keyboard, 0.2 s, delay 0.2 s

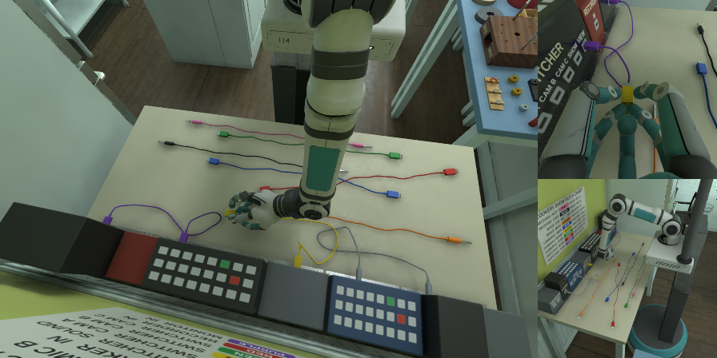R -135 677 200, -81 58 6, 51 66 55, 22, tips 0 -28 146, 27 -9 147, 5 7 145, 12 -17 93, -8 -2 145. Base. Camera 735, -6 91 41, 100 7 0

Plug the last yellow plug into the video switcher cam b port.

> a1 r7 s1 q8 x15
